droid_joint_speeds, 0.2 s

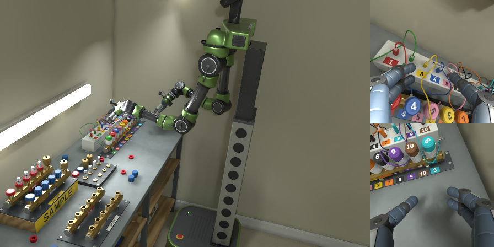R joints 24 -12 111 53 -82 64, 500 -274 142, 57 0 -82, -14 -98 -10, 50, tips 0 -34 146, 12 33 147, -12 33 147. L joints -9 12 85 56 -42 77, 712 62 193, 74 -10 -66, 18 -92 34, 58, tips 0 38 146, 12 -36 147, -12 -37 147. Torso joints 733. Base. Camera -161 1931 1119, 18 -89 -41, -96 -24 10

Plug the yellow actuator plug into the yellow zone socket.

[0.00, 0.00, 0.00, 0.00, 0.00, 0.00, 0.60, 0.000, 0.000, 0.000, 0.000, 0.000, 0.000, 0.000, 0.000, 0.000, -0.09, -0.54, 0.91, -0.36, -0.18, 0.48, 0.52, 0.000, 0.000, 0.000, 0.000, 0.000, 0.000, 0.000, 0.000, 0.000, 0.000, 0.000, 0.000, 0.00]
